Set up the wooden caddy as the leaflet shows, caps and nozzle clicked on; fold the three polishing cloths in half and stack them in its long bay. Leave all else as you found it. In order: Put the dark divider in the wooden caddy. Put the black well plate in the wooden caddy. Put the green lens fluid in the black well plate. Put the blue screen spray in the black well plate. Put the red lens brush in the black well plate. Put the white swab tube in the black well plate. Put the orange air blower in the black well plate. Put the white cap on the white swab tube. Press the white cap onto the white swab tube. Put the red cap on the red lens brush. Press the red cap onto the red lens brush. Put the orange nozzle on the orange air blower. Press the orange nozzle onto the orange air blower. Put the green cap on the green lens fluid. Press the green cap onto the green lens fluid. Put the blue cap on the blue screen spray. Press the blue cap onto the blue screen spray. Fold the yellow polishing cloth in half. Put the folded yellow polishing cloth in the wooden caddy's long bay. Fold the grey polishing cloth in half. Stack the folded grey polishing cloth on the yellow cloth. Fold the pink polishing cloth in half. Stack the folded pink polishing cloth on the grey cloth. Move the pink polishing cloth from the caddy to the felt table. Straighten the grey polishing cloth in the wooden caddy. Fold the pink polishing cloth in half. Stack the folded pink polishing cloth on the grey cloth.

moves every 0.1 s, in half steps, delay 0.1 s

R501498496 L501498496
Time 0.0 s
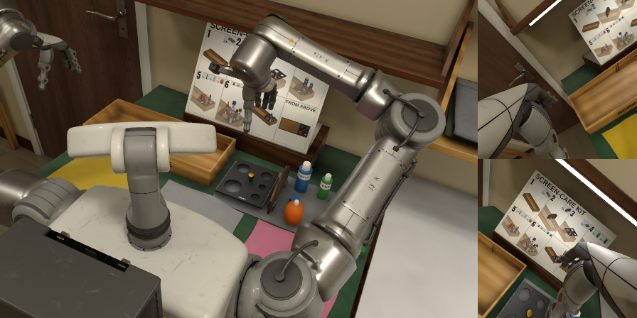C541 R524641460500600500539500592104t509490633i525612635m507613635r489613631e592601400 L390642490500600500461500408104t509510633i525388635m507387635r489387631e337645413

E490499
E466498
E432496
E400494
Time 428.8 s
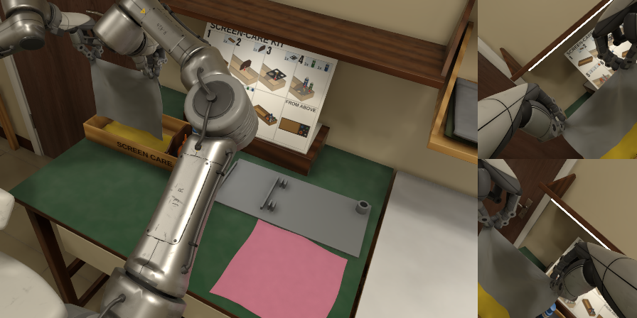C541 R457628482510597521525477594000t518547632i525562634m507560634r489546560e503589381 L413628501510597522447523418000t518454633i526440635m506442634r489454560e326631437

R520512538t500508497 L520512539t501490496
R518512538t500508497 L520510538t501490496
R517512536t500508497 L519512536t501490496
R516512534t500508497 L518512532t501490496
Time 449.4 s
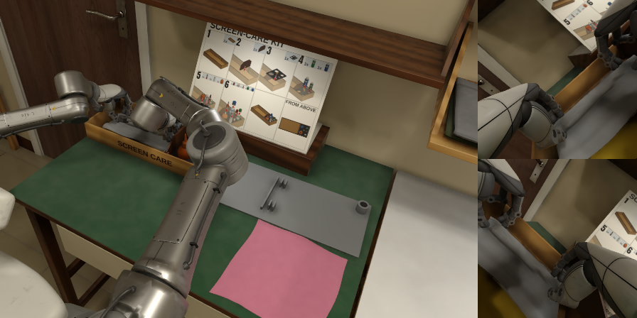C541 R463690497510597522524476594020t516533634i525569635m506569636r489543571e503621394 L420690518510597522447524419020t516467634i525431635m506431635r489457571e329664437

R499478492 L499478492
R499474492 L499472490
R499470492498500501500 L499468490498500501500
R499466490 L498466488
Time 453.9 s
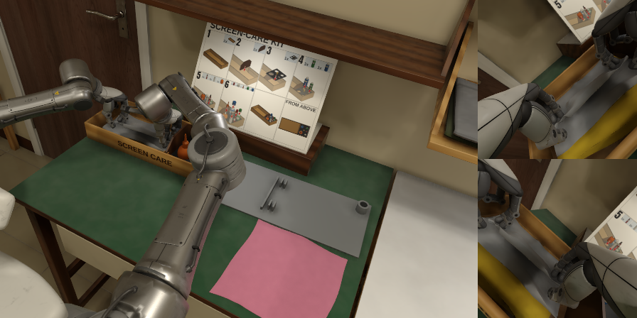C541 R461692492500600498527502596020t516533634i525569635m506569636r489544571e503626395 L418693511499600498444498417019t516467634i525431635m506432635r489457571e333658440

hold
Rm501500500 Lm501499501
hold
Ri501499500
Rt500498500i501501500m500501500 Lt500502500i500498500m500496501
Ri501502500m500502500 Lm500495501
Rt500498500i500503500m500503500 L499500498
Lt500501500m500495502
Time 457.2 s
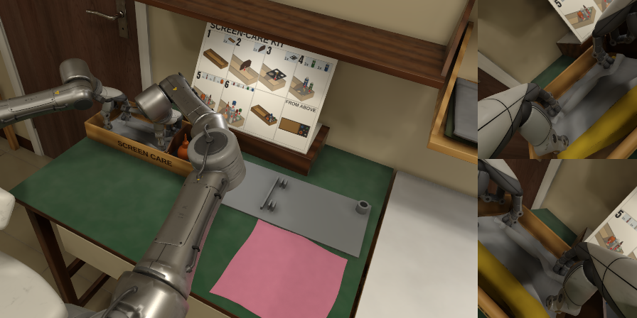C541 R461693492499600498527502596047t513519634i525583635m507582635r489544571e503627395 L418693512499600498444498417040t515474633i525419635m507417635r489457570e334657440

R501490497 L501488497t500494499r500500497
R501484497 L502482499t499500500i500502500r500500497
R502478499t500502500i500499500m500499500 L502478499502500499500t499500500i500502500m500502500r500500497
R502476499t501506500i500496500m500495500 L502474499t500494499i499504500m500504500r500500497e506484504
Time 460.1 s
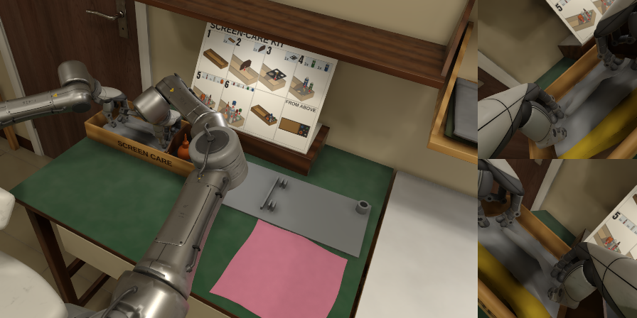C541 R461693491501600501527498596020t516533634i526569636m507569635r489544571e503625395 L418693512501600502444502417018t516467634i525432635m507432635r489457571e332658439

Li500499500
L501500497m500498501
hold
Rt500498500i500502499m500502500 Lt500502500i500498501m500496501
Rt499497500i500503499m500503500 Lt500503500i501497501m500495501
Lt500502500i501498500
R502500499t499495500i500504500m500506500 L502500499t499504500i500496500m500493501
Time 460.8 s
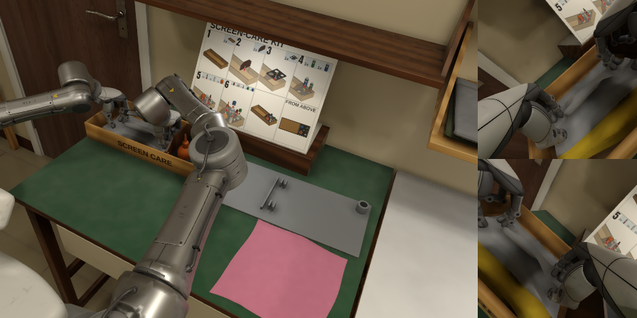C541 R461693491501600501527498596023t515531634i526571635m507570635r489544571e503625395 L418693512501600502444502417023t515469634i526429636m507430635r489457571e332658439

Ri500502501 Lt500501500i500498500m500496501
R502500499t499492500i500504501m501508501 Lt499505500i500496500m500493500
R502498499 Lt500503500i500500499m500497500
R503498501t499491500i500506500m500508501 Lt499507500i500497500m500494500
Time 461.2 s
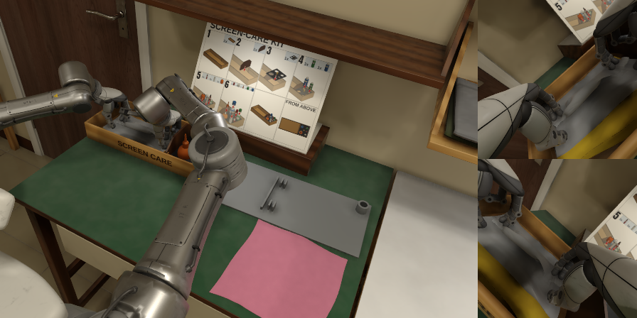C541 R461693491501600501527498596032t515526634i525574635m507576635r489544571e503626395 L419693512501600502444502417030t515471634i526426636m507424635r489457571e332658439

Rt499494500m500505501 Lt499504500i500499500m500497500
R502500499t499492500i500507500m500507500 L500498500t499508500i500496500m500494500
R502500499i500506500m500505500 Lt499506500i500498500m500497500
Rt499493500i500505500m500507500 L502498499t499509500i500495500m500494500
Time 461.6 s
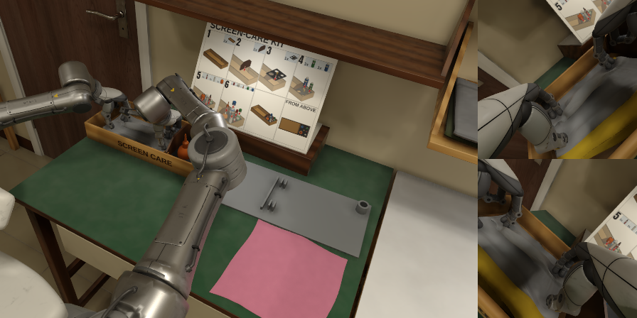C541 R461693492501600501527498596047t513519634i525580635m507582635r489544571e503626395 L419693512501600502444502417039t514477634i526423635m507419635r489457571e332658439

R502500499i500504500m500506500 Lt499506500i500497500m500496500
R502500499t499494500i500505500m500506500 Lt499508500i500495500m500494500
R502500499t499494500i500506500m499505500 L501500497
R502500499t499493500i500506500m499504500 Lt499508499i500494500m500494499
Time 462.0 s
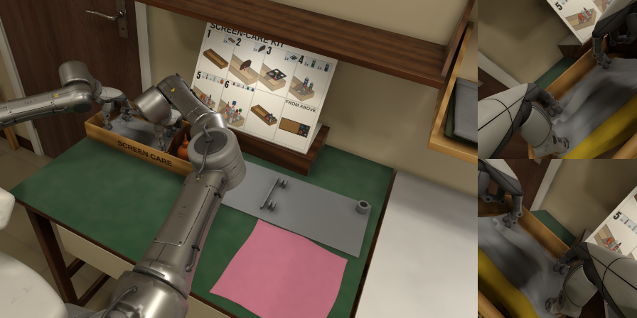C541 R462693493501600501527498596057t513515634i525586635m507589635r489544571e502626395 L419693513501600502444502417051t513484634i526418635m507414635r489457571e333658439

Ri500505500 Lt499507499i500495500m500494499
Rm500501500 L502498499
Rt500504500i500498500m500499500 Lm500500501
Rt501512500i500493500m500496500r500500497 Lt500495501i499503500
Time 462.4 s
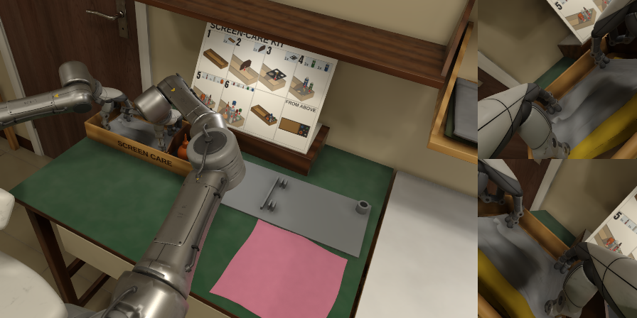C541 R462693493501600501527498596063t512512634i525591635m506591635r489544571e502626395 L419693513501600502444502417063t512491633i526413635m507409634r489457571e333658439

Rt501517498i500490499m500493499 L499498498t501487500i499506499m500504500r500499497
Rt501516498r500500497 Lt501482499i499508499m500507499r500500497
R502500499t500510499i500494500m500494500r500500497 Lt501485499i500507499m500507499r500500497
Rt499503500r500500497 L501498497t500492500i500505500m500506500r500500497
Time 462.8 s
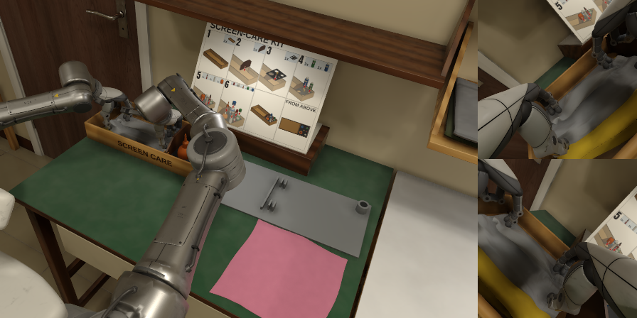C541 R462693493501600501527498596040t515527632i525582634m506585634r489544568e502626395 L419693513501600502444502417044t514477633i525420635m507414634r489456568e333658439

Rt499499500r500500497 Lt499498500r500500497
R501498496t499499501i500498500m500497500r500501497 Lt499501500i500502500m500503500r500500497
Lt499501500i500502500r500499497
Rt499498501i500499500m500499500r500501500 Lt499502500i500500501m500501500r500499499
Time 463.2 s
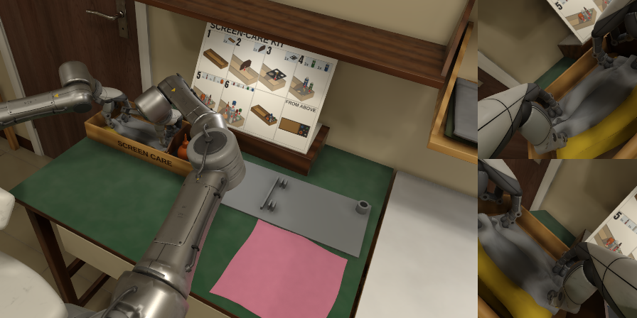C541 R462693493501600502527498596037t515528633i526579635m506582635r489544564e502626395 L419693513501600502444502417036t515474633i525424635m507419634r489456565e333658439

Rt498492500i500505500m500504500r500500503 Lt498507501i500494501m500496501r500500503
Rt497485500i500510500m501508500r500499506 Lt498512501i501487501m500492501r500501506
Rt497485500i500511500m501509500r500499506 Lt498513501i501486500m500491501r500501506
Rt498487500i500507500m500507500r500499505 Li500491500m500492500r500500504
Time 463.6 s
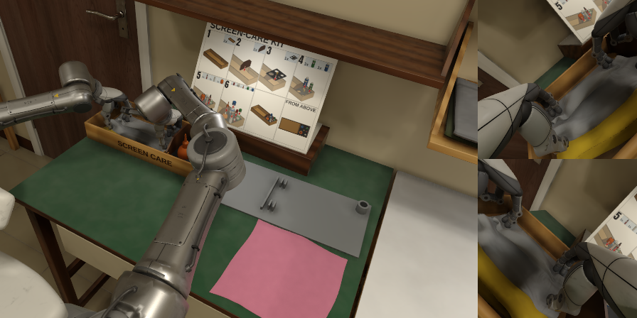C541 R462693493501600501527498596055t513517634i526588635m507588635r489544569e502626395 L419693513501600502444502417055t513485634i526413636m507413635r489457569e333658439

Rt498491500r500500502 Lm500494500r500500502
Rt499493500m500502501
Rt499495500 Lm500497500
R501498497 L501496497
R501494497 L501494497
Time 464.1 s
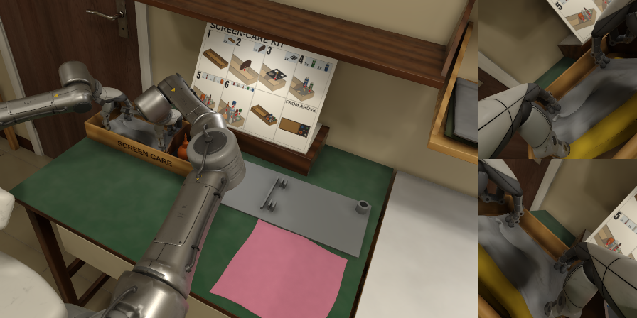C541 R462693493501600501527498596066t512509634i526591635m507591636r489544571e502626395 L419693513501600502444502417064t512489634i525410636m507407635r489457571e333658439

R501488497t500498500 L501488497m500500501
R501482496 L501482497m500499500
R500474494t500502500m500499499 L501474496t500498500i500501500m500502500r500500499
R500468494t501503500 L500468494r500500498
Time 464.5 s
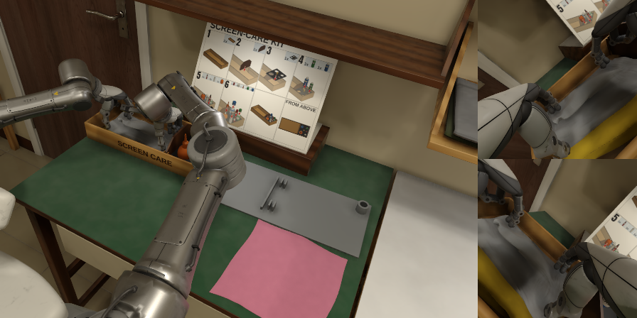C541 R462690493501600502527498596067t512507634i526591635m507591636r489544571e503625395 L419690513501600502444502417064t512489634i525410636m507407635r489457571e333657440

R501466496t501504500m500499500 L500464494t500501500i500499500m499500500r500500501
R501468496 L501466497t500501500i500499500m500501500r500500501
R501476497 L499476498
L499486498
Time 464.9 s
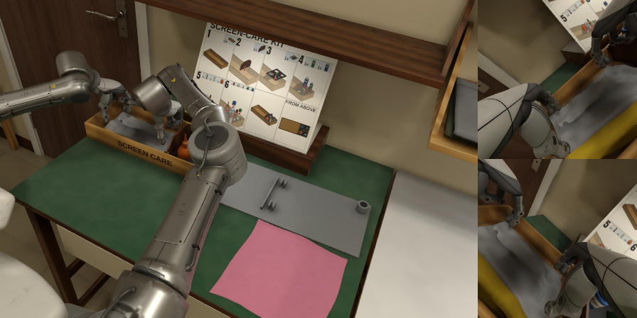C541 R462684492501600502527498596063t512511634i526591635m507590635r489544571e503621394 L419684512501600502444502417063t512489634i525409636m507408635r489457571e333654440

R499496498 Lm500501500
hold
hold
R502486493t501504500i500496500m500496500 L501498497t500498500i500503500m500503500
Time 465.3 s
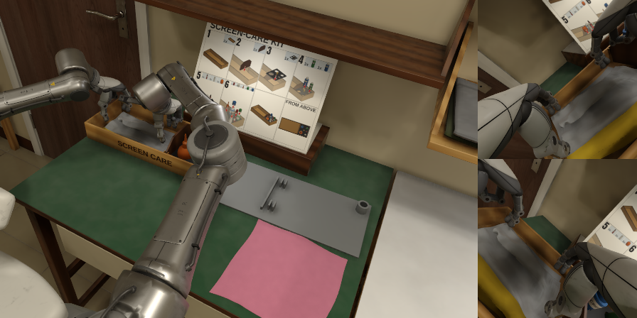C541 R461684493501600501527498596063t512511634i526591635m507590635r489544571e503621394 L418684512501600502444502417063t512489634i525409636m507409635r489457571e333653440

R501476491t501507500i500493500m500493500 L502498499t501494500i500506500m500507500
R500464489t502510500i500490500m500490500 L504498501t501491500i500509500m500510500
R502458487t501504500i500495500m500495500 L504498501502500499500t502490500i500511500m500511500
R502452480t500503500i500495500m500495500 L504500501t502490500i500511500m500511500
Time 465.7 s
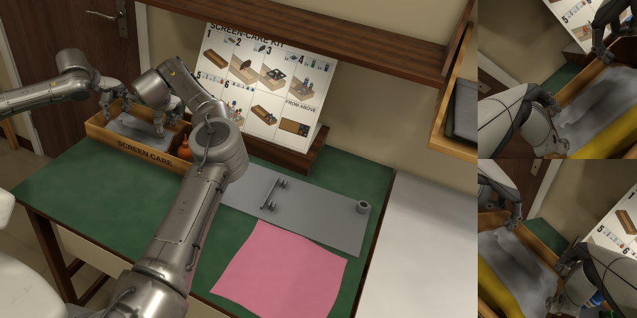C541 R461678491501600502527498596047t513519634i526582635m507582636r489544571e503619394 L419684513501600502444502417048t513482634i525417636m507417635r489457571e333654440

R498454469t500502500 L504500501502500499500t501491500i500506500m500505500
R492466454t500503500 L508500499t501497500i500505500m500505500
R489478440t500501500m500498499 L509500497i500501500m500501500
R488488424t500502500i500499500r500500498 L511502496t500498499i500503499m500503499r500500499
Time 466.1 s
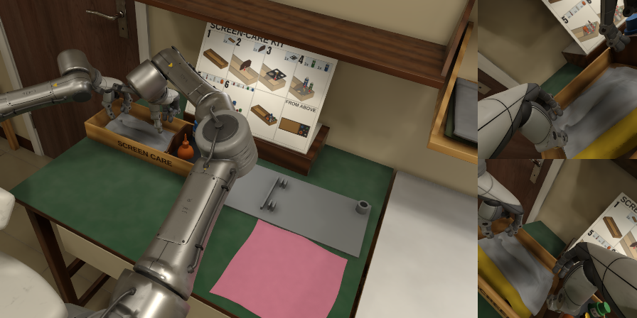C541 R460670482501600502527498596041t514522634i526579635m507579635r489544571e508611389 L420684513501600503444503417031t515474634i525426636m507426635r489457571e334654440

R483492411m500501500r500500501 L513502495t500499500i500501500m500501500r500500501
R481494405t500502500m500499500r500500499 L515502495t500498500i500502500m500501500r499500500
R485496404t500500501m500501500r500500501 L513502493t500498500i500501500m500501500r500500499
R502498410 L511504494t500499500i501500500m500499500r501500500
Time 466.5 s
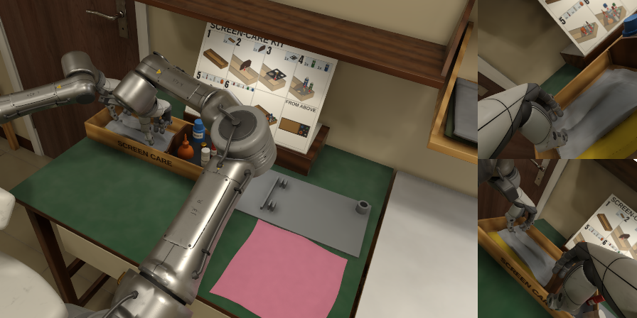C541 R456669464501600503527497596039t514523634i526578635m507578635r489544571e516603383 L423685513501600503444503417027t515472634i525428635m507428635r489457571e336655441

R522500418498502501500 L509506495i500499500m500499500r501500500
R554502430e554486455 L509506497r500500501
R578504438496502501500t500500499 L505504496
R589504441496502501500 L505502496m500501500
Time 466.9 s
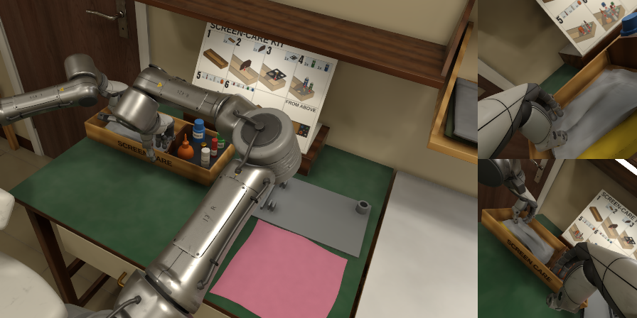C541 R466670449501600502528497596040t514522635i526578635m507579635r489544571e527600372 L424687512501600503444503417028t515471634i525427635m507427635r489457571e337656441

R592506442498504501500 L503502497
R594506443 L503504497
R594506443497502499500 L501504497
R592504442497502499500 L503504497
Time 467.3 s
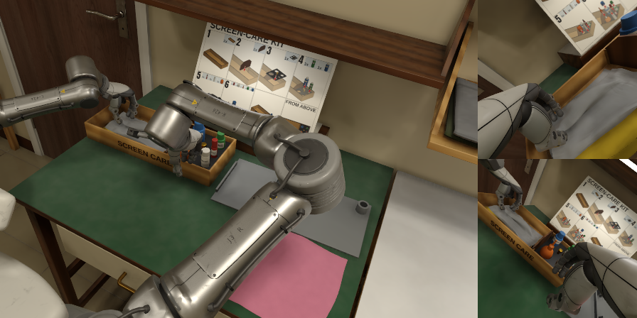C541 R485671437501600502530498595040t514522634i526578635m507579635r489544571e543601357 L425688512501600503444503417028t515471634i525427635m507428635r489457571e337657441

R590504443498504501500e556508419 L503504497
R592504442e552508414 L503504497
R593504444 L503504497
R593506446497502499500
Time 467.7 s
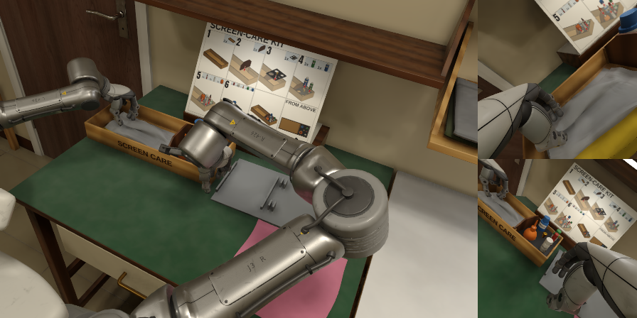C541 R502672427500600502532498595040t514522634i526578635m507579635r489544571e552602343 L426689512501600503444503417028t515471634i525427635m507428635r489457571e338657441

R592508448 L501504497
R593506450500502500500 L500504500
R595508449 L499504498
R595508449 L499502498
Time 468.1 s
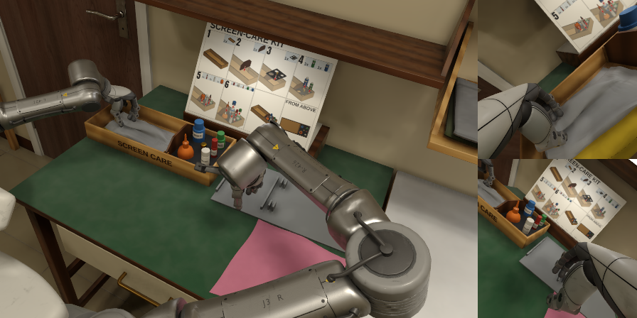C541 R522674416500600501533499595040t514522634i526578635m507579635r489544571e561606322 L426690512501600503444503417028t515471634i525427635m507428635r489457571e338658441

R595508451e510514416 L499502498
R593506452 L499504498
R593506452 L497504499
R595508451 L497504499
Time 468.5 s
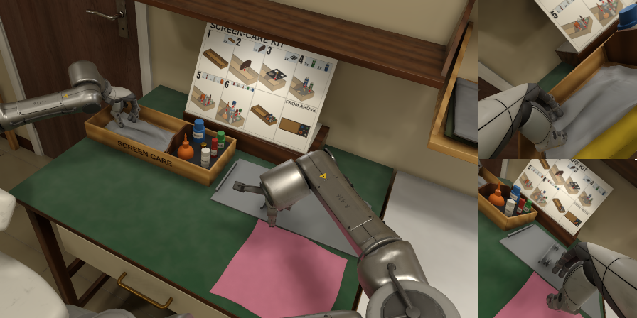C541 R544676405500600501533499595040t514522634i526578635m507579635r489544571e564611298 L426691512501600503444503417028t515471634i525427635m507428635r489457571e338659441

R595508451
R593506452 L499504498
R591506453
R584506455 L497504499
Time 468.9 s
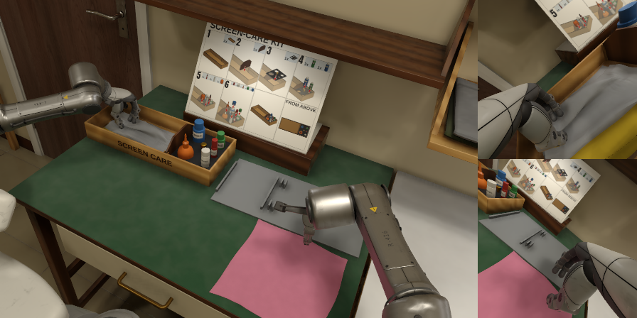C541 R564678395500600501533499595040t514522634i526578635m507579635r489544571e562614284 L426692512501600503444503417028t515471634i525427635m507428635r489457571e338659441

R571506462
R553504471 L497502499
R538502480
R519498489
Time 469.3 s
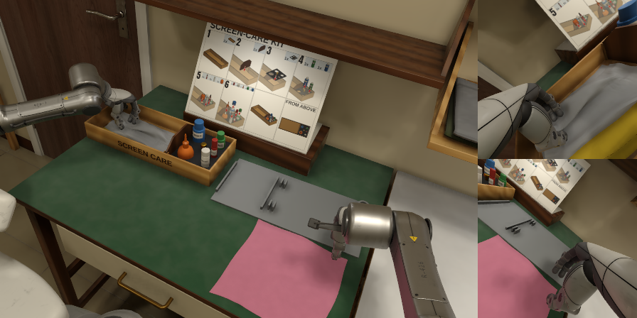C541 R577679388500600501533499595040t514522634i526578635m507579635r489544571e561615279 L426693512501600503444503417027t515471634i525427635m507428635r489457571e338660441

hold
hold
hold
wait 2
R494498502 L496500501
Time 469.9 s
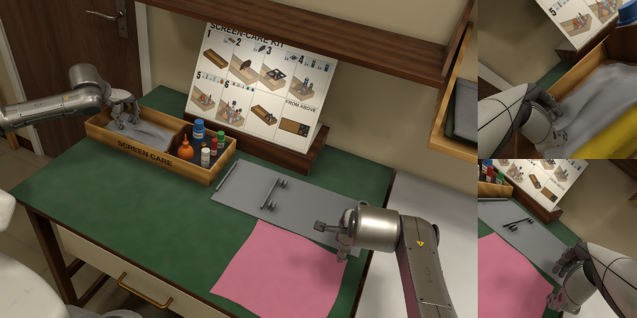C541 R578679388500600501533499594040t514522634i526578635m507579635r489544571e561615278 L426693512501600503444503417027t515471634i525427635m507428635r489457571e338660441

hold
hold
R496496499 L497500499
hold
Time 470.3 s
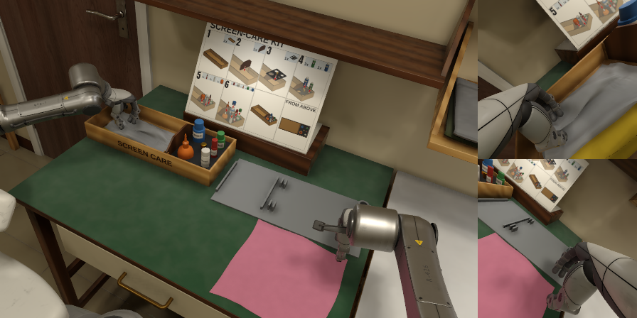C541 R577679388500600501533499594040t514522634i526578635m507579635r489544571e561615278 L426693512501600503444503417027t515471634i525427635m507428635r489457571e338660441

Lt500502500i500499500m500498500
L497500497t500503500i500498500m500497500
L496502495i500499500m500498500e498494501
L494502496t499505500i500497500m500497500e498494501
L494500496i500498500m500499500
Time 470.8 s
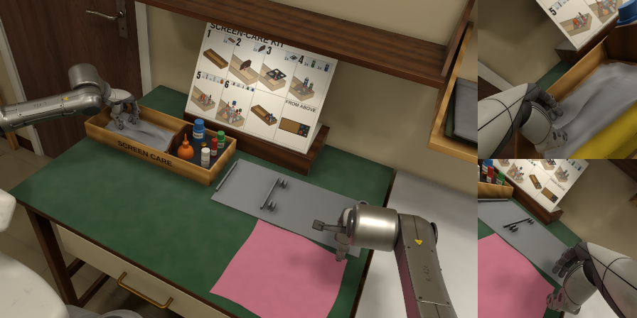C541 R577679388500600501533499594040t514522634i526578635m507579635r489544571e561615279 L426693512501600503444503417030t515472634i525426635m507425635r489457571e337659441

L494500496t499508500i500495500m500496500
L494500496t499506501i500497500m500498500
L494500494t499509501i500494500m500496500
Lt499506501m500498500
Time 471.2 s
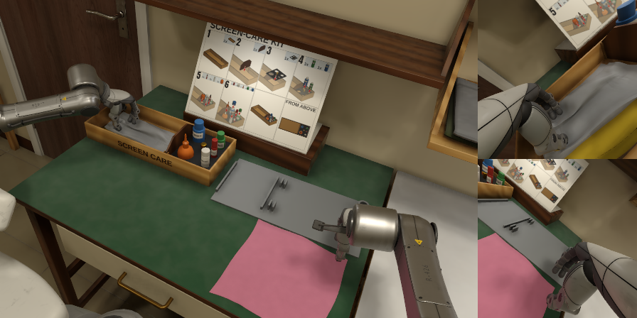C541 R577679388500600501533499594040t514522634i526578635m507579635r489544571e561615279 L425693511501600503444503417039t514477634i525422635m507422635r489457571e336659440

L496502495t499509500i500495500m500495500
L496502495t499506500i500501500m500498500
L495502493t499509499i500498500m500496500
L494500494t499507500i500499500m500498500
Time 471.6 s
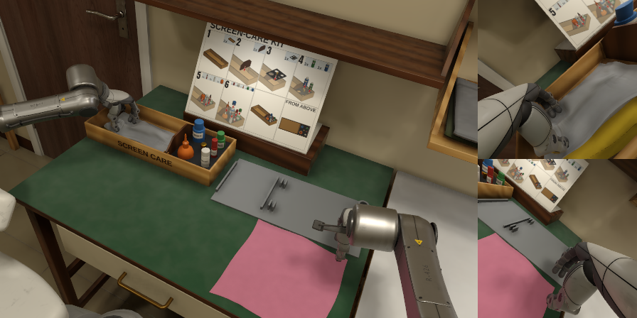C541 R577679388500600501533499594040t514522634i526578635m507579635r489544571e561615279 L424693510501600503444503417048t513482634i525418635m507418635r489457571e335659440

L494500494t498510500i500495500m500495500
Lt499506500i500498500m500498500
L496500495t499508499i500496500m500495500
L495500493t499507499i500496500
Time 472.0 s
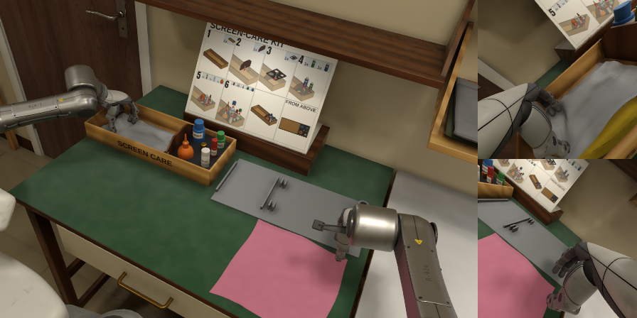C541 R577679388500600501533499594040t514522634i526578635m507579635r489544571e561615279 L424693509501600503444503417058t512488634i525414635m507414635r489457571e334659440

hold
Lt499505500
L497492499i500501500m500501500
L497484499t500497501i500502500r500500498
